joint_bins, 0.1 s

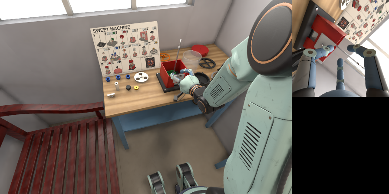R joints 23 14 138 -28 -60 6, 508 -119 148, 95 2 -30, 29 12 95, 42, tips 0 -29 147, 25 15 147, -25 14 146. Torso joints 117. Base. Camera 63 189 619, 59 -17 -79, -28 -96 0

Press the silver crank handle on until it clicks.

119 118 125 133 151 141 40 128 128 128 128 128 128 128 128 128 128 128 128 128
